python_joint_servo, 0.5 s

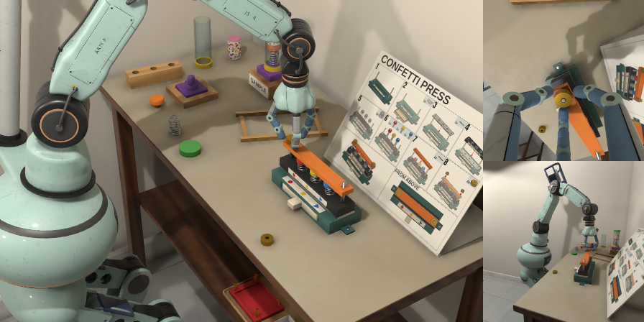R joints 24 19 98 6 53 29, 438 -196 903, 1 0 -100, 55 -83 1, 37, tips 0 -27 146, 23 13 146, -23 13 147. Torso joints 174. Camera -411 -1371 1895, 42 69 -59, 86 -52 0
arm.servo_j([0.419, 0.323, 1.713, 0.102, 0.924, 0.510])
arm.gripper.move(0.037)
arm.move_thumb(0.000, -0.027, 0.146)
arm.move_index(0.023, 0.013, 0.146)
arm.move_middle(-0.023, 0.013, 0.147)
torso.move(0.174)

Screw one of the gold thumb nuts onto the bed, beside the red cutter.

arm.servo_j([0.420, 0.321, 1.718, 0.106, 0.917, -0.616])
arm.move_thumb(0.000, -0.027, 0.147)
arm.move_index(0.024, 0.014, 0.147)
